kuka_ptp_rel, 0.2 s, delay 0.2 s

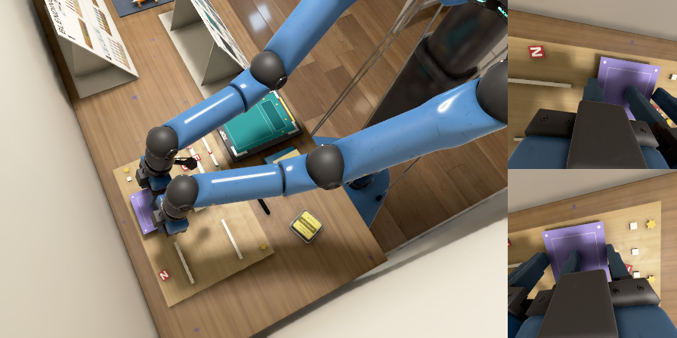R joints -13 42 54 0 -75 13, 730 -65 44, 35 8 -94, 1 -100 -8, 51. L joints -16 45 47 -3 -73 15, 734 39 43, 34 -4 -94, -4 -100 3, 0. Torso joints 663. Base. Camera 686 328 1022, -23 -32 -92, -89 45 6

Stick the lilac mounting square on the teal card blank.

R: PTP_REL {A1 0.04, A2 -3.67, A3 9.50, A4 0.00, A5 -5.75, A6 0.02}
R: GRIP(50.2)
L: PTP_REL {A1 -0.97, A2 -3.78, A3 9.89, A4 -0.29, A5 -6.09, A6 0.67}
L: GRIP(0.3)
